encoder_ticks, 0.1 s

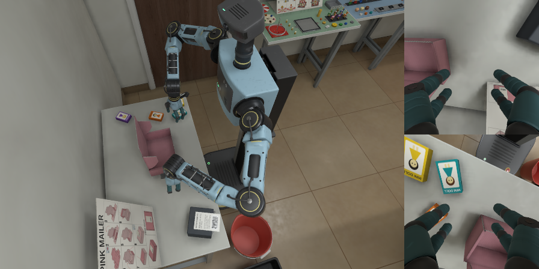R joints 68 56 -100 131 58 -75 -33, 329 -163 916, 6 1 -100, -39 92 -1, 69, tips 19 -43 131, 19 43 131, -19 42 131, -19 -43 132. L joints 54 70 -70 121 72 -72 -40, 422 242 971, 15 -15 -98, 0 99 -15, 69, tips 19 43 131, 19 -43 131, -19 -43 131, -19 42 131. Torso joints 801. Base. Camera 375 667 2016, -12 -51 -85, -97 25 -1
2820,2689,907,3533,2705,1189,1667,69,19,-43,131,19,43,131,-19,42,131,-19,-43,132,2664,2849,1250,3424,2863,1231,1596,69,19,43,131,19,-43,131,-19,-43,131,-19,42,131,801,0,0,2048

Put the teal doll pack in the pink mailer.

2818,2811,887,3565,2727,1217,1530,69,19,-43,131,19,43,131,-19,43,131,-19,-43,132,2664,2848,1250,3424,2862,1230,1596,69,19,42,131,19,-43,131,-19,-43,131,-19,43,131,801,0,0,2048
